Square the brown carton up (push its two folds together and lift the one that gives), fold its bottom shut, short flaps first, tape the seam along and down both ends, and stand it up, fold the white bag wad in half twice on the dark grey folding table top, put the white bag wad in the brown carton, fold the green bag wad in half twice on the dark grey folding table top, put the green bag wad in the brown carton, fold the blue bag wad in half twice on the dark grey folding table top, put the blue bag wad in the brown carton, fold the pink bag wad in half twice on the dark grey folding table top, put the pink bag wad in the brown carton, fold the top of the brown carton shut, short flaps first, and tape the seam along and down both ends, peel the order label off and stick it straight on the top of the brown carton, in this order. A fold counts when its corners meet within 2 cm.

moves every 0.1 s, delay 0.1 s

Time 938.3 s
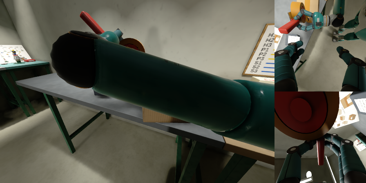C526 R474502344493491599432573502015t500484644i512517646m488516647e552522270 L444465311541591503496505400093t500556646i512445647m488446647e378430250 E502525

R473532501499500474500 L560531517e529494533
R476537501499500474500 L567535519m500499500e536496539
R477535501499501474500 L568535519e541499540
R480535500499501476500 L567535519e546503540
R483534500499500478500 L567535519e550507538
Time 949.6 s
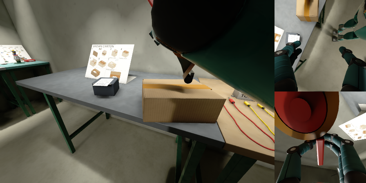C526 R525488336521490597428566522016t500483645i512516646m488516646e580525264 L440463310541591503496505400104t500562646i512441647m488440647e376430248 E502525

R557496498495509500500e532495488
R558499498493509500500e532494487
R557497498493509500500e531492487
R557496497494509501500e530491485
R557497497494509501500e529491484
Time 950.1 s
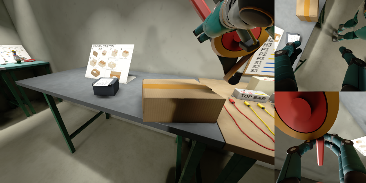C526 R557488335537501593432568526016t500483645i512516646m488516646e597522256 L440463310541591503496505400104t500562646i512441647m488440647e376430248 E502525

R557497498494509501500e528489484
R557497498494509501500
R557496498494509501500
R557497498493508502500
R557497498493508502500
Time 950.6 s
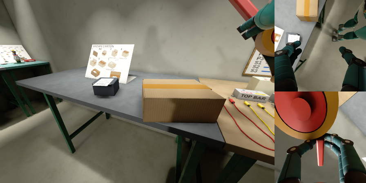C526 R589487333551512585434569530016t500483645i512516646m488515646e612517246 L440463310541591503496505400104t500562646i512441647m488440647e376430248 E502525

R557497497494509502500
R557497497494509502500
R557496498494508502500
R557496498495507503500
R557497498495506503500e512489486
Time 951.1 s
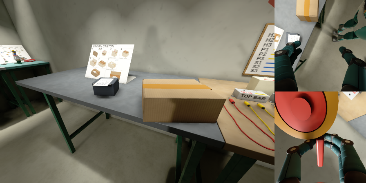C526 R621486332562525574435569532016t500483645i512516646m488515646e623510237 L440463310541591503496505400104t500562646i512441647m488440647e376430248 E502525

R558497498494504503500e512488485
R558496497494501503500t500523490m500479490e513486484
R558496497494499503500e513485484
R553497497495499502500
R533496498497499501500
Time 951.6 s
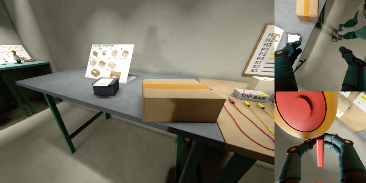C526 R653486330563537568431567528016t500483645i512516646m488515646e630503228 L440463310541591503496505400104t500562646i512441647m488440647e376430248 E502525

hold
hold
hold
R499499500499501499500t500525489m500480492
hold
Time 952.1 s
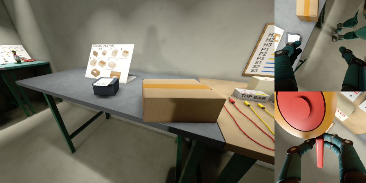C526 R661485329562539568430566526016t500482645i512516646m488515645e631500226 L440462310541591503496505400104t500562646i512441647m488440647e376430248 E502525

B502499503
B508498513
B517496526
B527494539
L500502504499500500500 B535492551
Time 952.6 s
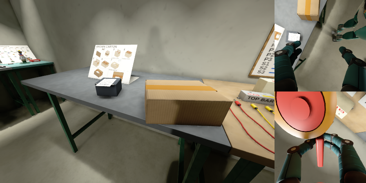C526 R661485329563539567430567527016t500483646i512516646m488515646e631500227 L440462309541591503496505400104t500562646i512441647m488440647e377430249 E502525

B540491561
B545490568
B548490572
B550490575
B549490574
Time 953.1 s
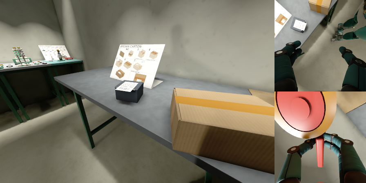C526 R661485330563539567430567526016t500483646i512516646m488515646e631500227 L440462310541591503496504400104t500562646i512441647m488440647e376430249 E502525

L499500500 B547490571
B543491565
R499497498499499500500 B537492557
B530494546
B522495534
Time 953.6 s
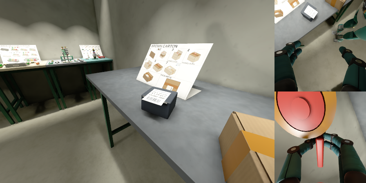C526 R661485330563540567430567526016t500483646i512516646m488515646e631500231 L440462310541591502496504400104t500562646i512441647m488440647e376430247 E502525

B514496521
hold
hold
hold
Rt500525487m500481492
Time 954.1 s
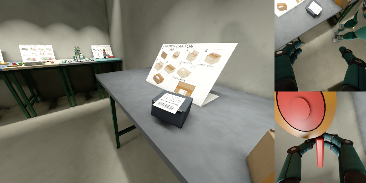C526 R661485330562540567430566525016t500483646i512516646m488515646e631500226 L440462310541591502496504400104t500562646i512441647m488440647e376430248 E502525

hold
hold
hold
hold
R499520499
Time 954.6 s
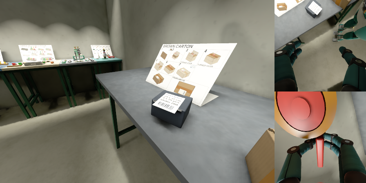C526 R661485330562540567430566525016t500483645i512516646m488515646e631500226 L440462310541591502496504400104t500562646i512441647m488440647e376430248 E502525

R499542500500499501500
R499552500
R500548499500499501500e490527487
R499547499e489526489
R499545499
